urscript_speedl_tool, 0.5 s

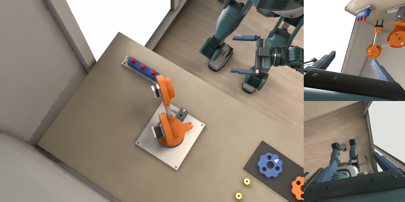R 158 1261 816, 0 100 0, -81 0 59, 110. L 235 1283 534, -99 7 11, -11 7 -99, 110. Base. Camera 1548, -4 96 27, 100 5 0

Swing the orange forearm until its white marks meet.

speedl(in_tool([0.000, 0.000, 0.000, 0.00, 0.00, 0.00]), a=5) # right
rq_move(0) # right
speedl(in_tool([0.000, 0.000, 0.000, 0.00, 0.00, 0.00]), a=5) # left
rq_move(0) # left
set_base([0.005, -0.003, -0.116])
